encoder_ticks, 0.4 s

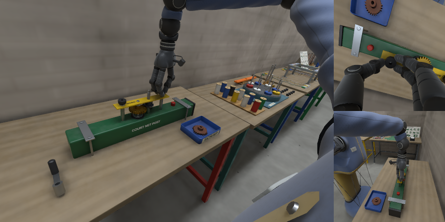R joints 126 43 -118 116 -77 22 52, 682 -251 182, 0 0 -100, -29 96 0, 21, tips 0 -22 176, 15 22 178, -15 22 177. Torso joints 562. Camera 152 163 472, 65 -56 -51, -60 -79 11
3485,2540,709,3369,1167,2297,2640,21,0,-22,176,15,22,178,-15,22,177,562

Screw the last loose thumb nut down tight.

3491,2539,700,3372,1173,2298,3148,6,0,-12,172,15,12,175,-15,14,175,562
